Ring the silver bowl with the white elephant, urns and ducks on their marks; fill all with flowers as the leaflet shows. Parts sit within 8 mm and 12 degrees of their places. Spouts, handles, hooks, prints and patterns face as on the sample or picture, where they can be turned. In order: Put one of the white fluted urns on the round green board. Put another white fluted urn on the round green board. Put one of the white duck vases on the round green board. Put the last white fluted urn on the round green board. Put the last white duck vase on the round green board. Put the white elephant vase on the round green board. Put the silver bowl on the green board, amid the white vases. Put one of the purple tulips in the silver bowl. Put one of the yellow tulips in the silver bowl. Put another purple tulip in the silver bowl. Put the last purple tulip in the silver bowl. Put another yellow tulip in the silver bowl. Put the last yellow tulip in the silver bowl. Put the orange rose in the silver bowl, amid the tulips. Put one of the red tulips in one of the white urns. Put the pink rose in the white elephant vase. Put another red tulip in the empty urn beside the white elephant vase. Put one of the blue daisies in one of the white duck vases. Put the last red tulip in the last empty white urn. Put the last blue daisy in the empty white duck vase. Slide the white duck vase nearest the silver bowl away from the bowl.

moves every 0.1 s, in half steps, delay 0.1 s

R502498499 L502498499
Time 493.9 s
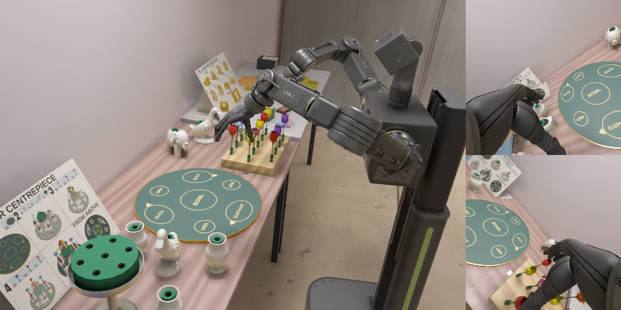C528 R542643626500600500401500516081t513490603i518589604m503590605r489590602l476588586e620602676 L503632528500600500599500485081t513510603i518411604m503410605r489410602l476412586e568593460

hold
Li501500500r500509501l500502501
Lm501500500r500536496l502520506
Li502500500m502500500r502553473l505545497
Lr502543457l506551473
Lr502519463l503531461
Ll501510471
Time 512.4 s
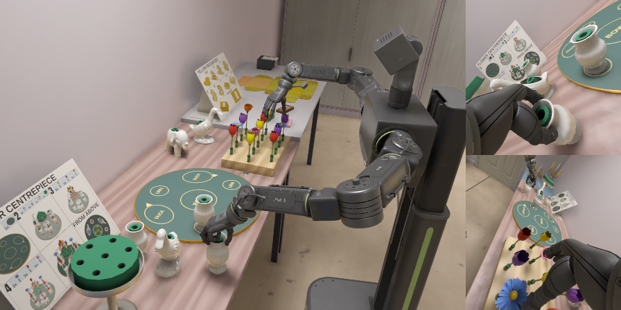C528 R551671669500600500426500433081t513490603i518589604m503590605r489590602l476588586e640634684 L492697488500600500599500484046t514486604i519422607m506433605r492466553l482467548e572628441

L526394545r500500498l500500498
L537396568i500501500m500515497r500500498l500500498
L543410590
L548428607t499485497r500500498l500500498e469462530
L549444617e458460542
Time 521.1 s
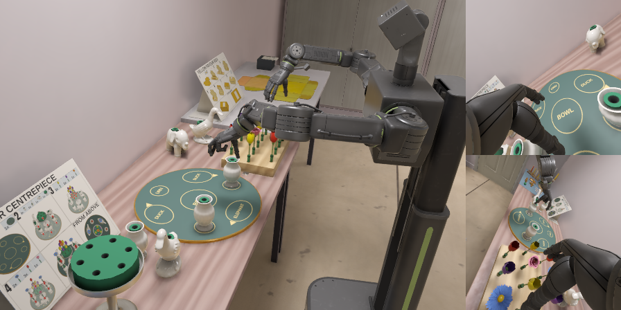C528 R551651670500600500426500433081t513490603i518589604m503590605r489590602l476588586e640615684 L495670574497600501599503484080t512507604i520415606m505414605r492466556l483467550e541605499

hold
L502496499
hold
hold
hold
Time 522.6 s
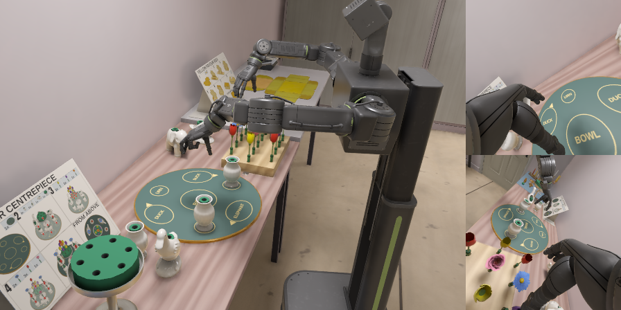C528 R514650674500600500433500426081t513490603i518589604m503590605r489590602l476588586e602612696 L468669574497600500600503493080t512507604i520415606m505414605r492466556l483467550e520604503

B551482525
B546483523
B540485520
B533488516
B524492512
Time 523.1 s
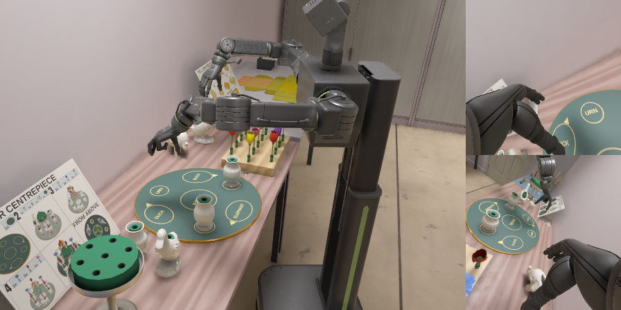C528 R479650675500600500440501420081t513490603i518589604m503590605r489590602l476588586e565612705 L442669570497600500600503503080t512507604i520415606m505414605r492466556l483467550e500603505

B513495507
hold
hold
hold
hold
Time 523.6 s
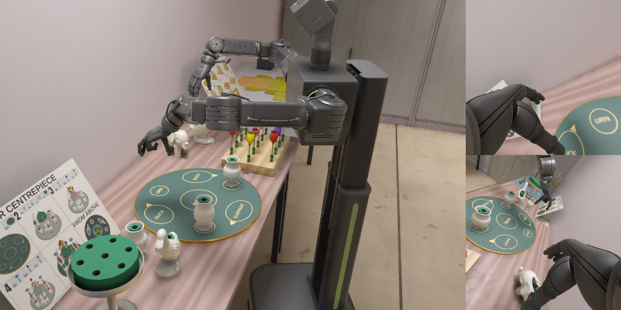C528 R470649674500600500441500419081t513490603i518589604m503590605r489590602l476588586e555613707 L436669569497600500600503505080t512507604i520415606m505414605r492466556l483467550e495603505

hold
hold
hold
hold
hold
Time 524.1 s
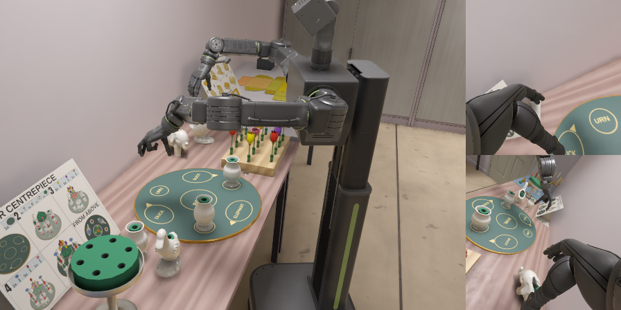C528 R470650674500600500441500419081t513490603i518589604m503590605r489590602l476588586e555612707 L435669569497600500600503505080t512507604i520415606m505414605r492466556l483467550e495604505

hold
L501500498
hold
hold
Ri500501500
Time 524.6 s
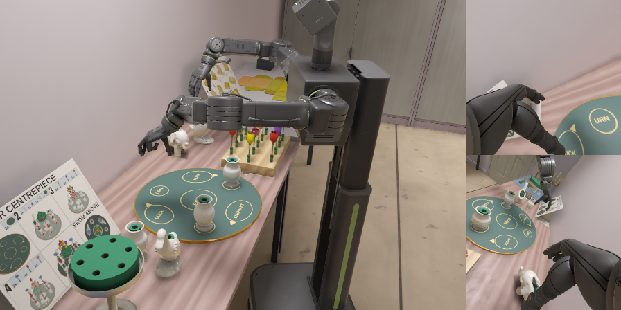C528 R470649674500600500441500419081t513490603i518589604m503590605r489590602l476588586e555612707 L436669569497600500600503505080t512507604i520415606m505414605r492466556l483467550e495604505

Rt500495498i500506497m500503498r500501500
Rt499488494i500513493m500510495r500506497l500503498
Rt500483489i500518488m500516490r500513492l499508494
Rt499485489i500517487m500516488r500515490l498514488
Rt501490491i500508492m500511491r500514489l498514486
Ri500505495m500506495r500509492
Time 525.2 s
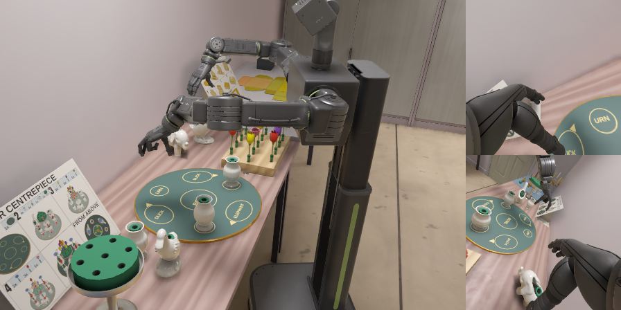C528 R470649674500600500441500419081t512472592i518607593m503607594r489604594l475598578e555612707 L436669569497600500600503505080t512507604i520415606m505414605r492466556l483467550e495604505

Rl499505494
hold
R502500506502498499500t500504504i500495504m500495504r500496504l502496505 L502496491
R502502527503494497500i500495504m500495504l502495505 L500492471500498500500
R501510552505490494500i500495504m500495504r500496504l501496504 L496488443500496500500
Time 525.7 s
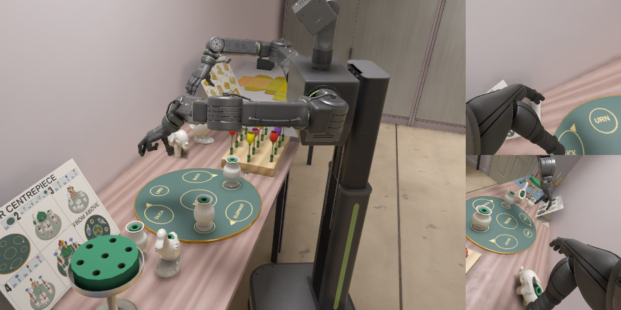C528 R470650675500600501442501419081t513471591i518607592m503608593r489609590l476601575e555612707 L436669569497600500600503505080t512507604i520415606m505414605r492466556l483467550e495604505

R500526579508484491500t500503502i500496504m500495504r500495504 L494490410500494500500
R500544594511478488500i500496503 L491498386501492498500e529496427
R500562600513476488500t500503502r500497502 L491512371501490498500e532504424
R501576596515474487500t500503502e449484488 L491526369499490498500e532510426
R501590587516474489500t500503502i500497502m500498501 L492542373499490498500e531522437
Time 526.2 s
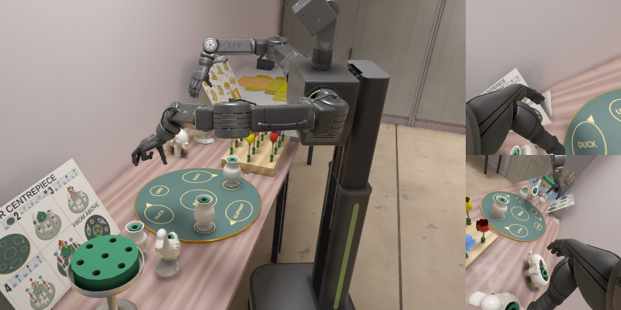C528 R470657692507600507453509412081t513475595i518601597m503602598r489603595l477597579e550609706 L434669549498600500599502510080t512507604i520415606m505414605r492466556l483467550e500603493

R502596570516476489500t499499499i500501500m501500500 L493552385499492498500e528524448
R501590548514478492500t499500500i500501500m500501500 L495552406499492498500
R502570527511484495500i500501499 L496544430
R503542512508490498500t500501501 L499524461
R503518503 L503512480500498500500
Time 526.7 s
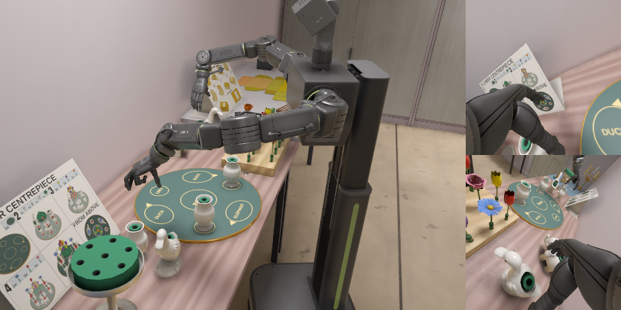C528 R470675704512598516468519407081t512477596i518601597m503602598r489602595l476597579e540608703 L432678529499600500599501515080t512507604i520415606m505414605r492466556l483467550e506607482

hold
L503500497
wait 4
R503496497 L502498499
hold
hold
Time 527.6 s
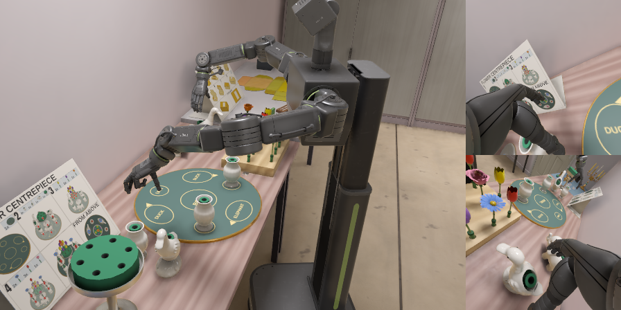C528 R470676705511598518469521407081t512477596i518601597m503602598r489602595l476597579e539609703 L432679528499600500599501516080t512507604i520415606m505414605r492466556l483467550e506608481

hold
R501526498t500504502i500496503m500494503r500495503l500496503
R501558498t500505503l500495504
R500594500t500505503i500495503m500494503r500495503l500494504e465532487 Le498502501
R500614500i500494503m500495503r500496503l500493504e457544481
R500616500t500502501i500495503m500496503r500496503l500495503e456550479
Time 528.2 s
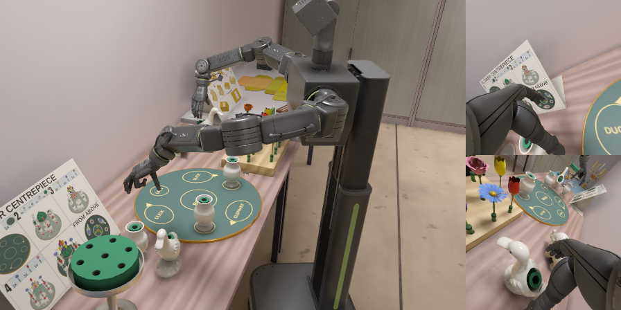C528 R470686705512598518469521407081t512482599i518596600m503596601r490597598l477589585e536610702 L432679528499600500599501516080t512507604i520415606m505414605r492466556l483467550e506608481

R502606499t500502501i500496503m500496503r500495503l499495503e460552478
R503582497t500503501i500496502m500495502r500494503l499495503e472542481 L504500499
R505556496t500504502i500494502m500494501r500494502l500495502e481534487
R503532497t500505503i500494502m500495501r500495501
Ri500498501m500495500r500495500l500497501
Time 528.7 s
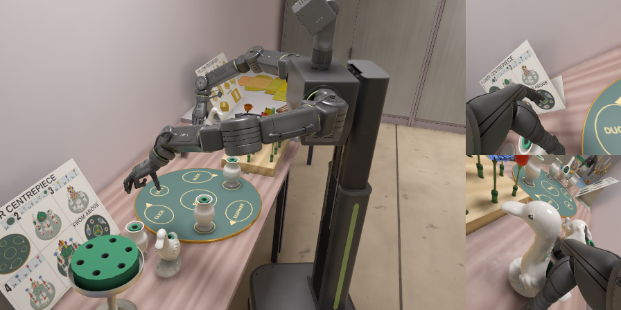C528 R470705705512598518469520407081t512486601i517588604m503588605r490589602l477579590e529620698 L432679528499600500599501516080t512507604i520415606m505414605r492466556l483467550e506608481

Rt500505502i500498501m500495500r500495500l500493501
R502498499t500505502i500493501m500495500r500495500l500492501
Ri500494500m500495500r500495500l500493501
Rt500499500i500495500m500495500r500495500l500499500
Ri500496500m500495500r500495500
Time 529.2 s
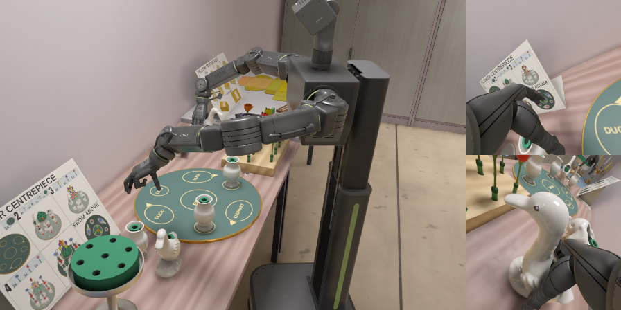C528 R469706705511598518469521407077t513491604i517581605m504581605r490581602l476571592e529621698 L432679528499600500599501516080t512507604i520415606m505414605r492466556l483467550e506608481

Ri500495500m499500500r500495500
Rm500501500r500501500l501500500
Ri500496500r500501500
Ri500495500
Rt500516503i500492500m500495500r500498500l500502500
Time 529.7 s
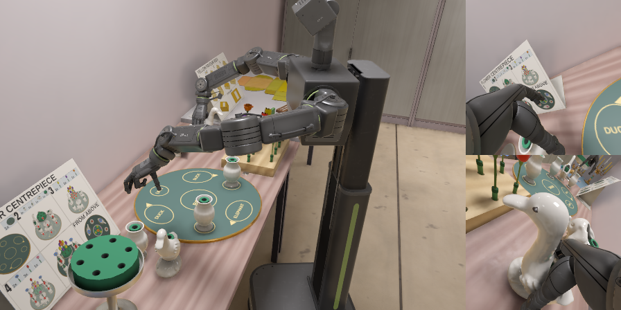C528 R469706705511598518469520407076t513489603i517575605m503580605r490579602l477572591e529621698 L432679528499600500599501516080t512507604i520415606m505414605r492466556l483467550e506608481

Rt501535503i500484499m500490499r500496500
Rt502548498i500477497m500487499r500494500
R503486497502502499500t502543498i499475497m500487499r500492500
R503468495t501543496i499470494m500481497r500491500l500496501
R505440488502500499500
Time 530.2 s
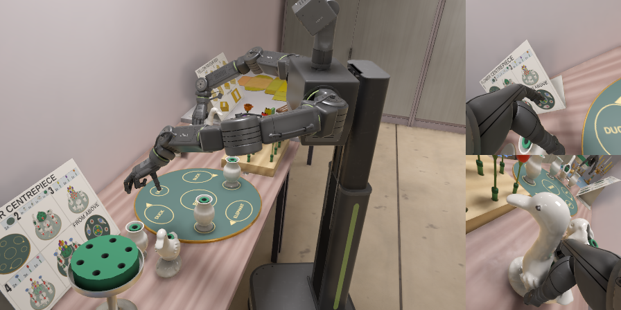C528 R470705705512598518469521407063t514500605i517574605m503578605r489578602l477573591e529621698 L432679528499600500599501516080t512507604i520415606m505414605r492466556l483467550e506608481

R512410478500496500500r501491500
R521396458500492500500
R533398434500488500500
R540414409500484500500
R543432390499482498500t498542496r501491500l501499500
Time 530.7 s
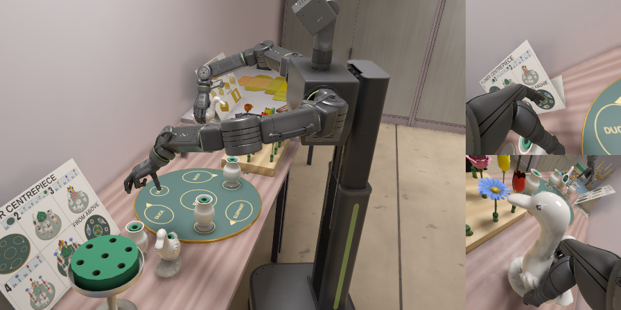C528 R473688698511598519473522406063t514500605i517573605m503578605r489577602l476571592e539614703 L432679528499600500599501516080t512507604i520415606m505414605r492466556l483467550e506608481

R541450377498480499500
R534464369498480499500
R529476364498480499500
R521484360498480499500e471490492 Le499502504
R513492359498480501500e450490487
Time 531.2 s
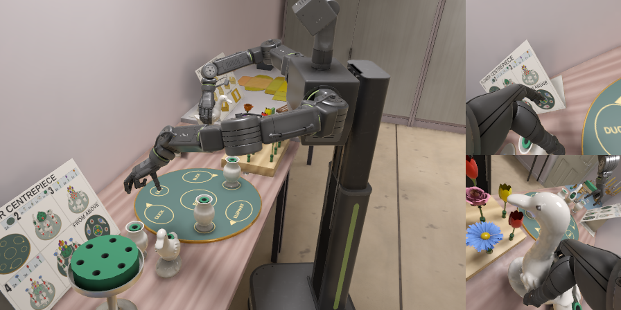C528 R479680673509597521486522403063t514500605i517573605m503577605r489577602l477571592e546612705 L432679528499600500599501516080t512507604i520415606m505414605r492466556l483467550e506608481

R504498359498480501500e432488480
R496506359498480501500t497542496m502481497e416492468
R489512362498478499500e402494456
R479520364498478499500e392494446
R471528367499478498500e382500431
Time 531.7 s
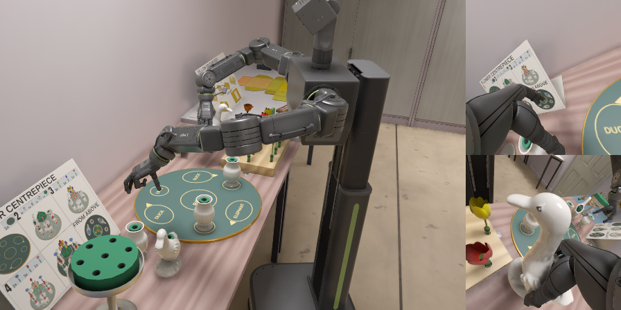C528 R479681645506597522500522402063t512500605i518573605m504577605r489577602l477571592e533610701 L432679528499600500599501516080t512507604i520415606m505414605r492466556l483467550e506608481

R464540371500480500500e383506422
R459552381498478501500
R461560397498480501500
R468558418498482501500
R477546444498488501500t500541497r502491500l500498500
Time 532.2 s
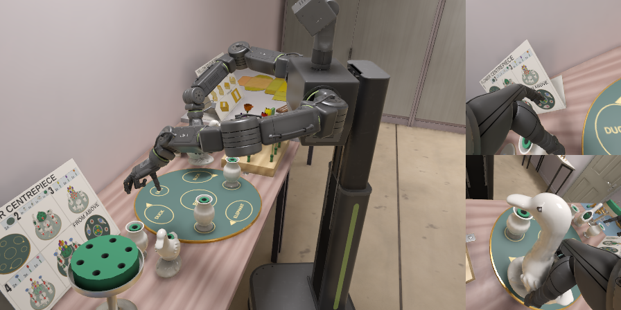C528 R470690622503597522515522404063t512500605i518573605m504577605r489577602l477572592e511612686 L432679528499600500599501516080t512507604i520415606m505414605r492466556l483467550e506608481

R488528468
hold
hold
hold
L502498499
hold
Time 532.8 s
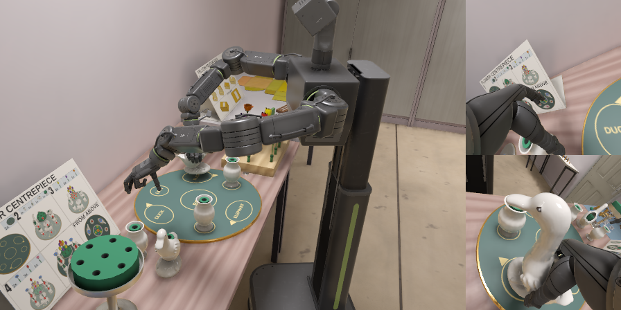C528 R468695616502598522519521404063t512499605i518573605m504577605r490577602l477571592e505616679 L432679528499600500599501516080t512507604i520415606m505414605r492466556l483467550e506608481

hold
R502498501
hold
hold
R502498501t501541497i499471495m500482498r500491500l500497500
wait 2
R504516501499494504500
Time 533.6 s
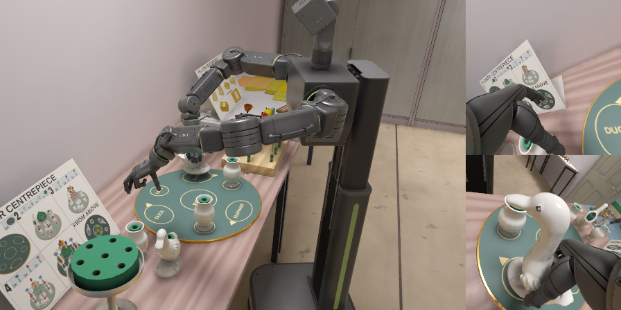C528 R468695617502598522519521404063t513499605i518573605m503577605r489577602l476570591e505616679 L432679528499600500599501516080t512507604i520415606m505414605r492466556l483467550e506608481

R508532500496490507500
R508540500495490506500
R506538500
R502526499
R502518499
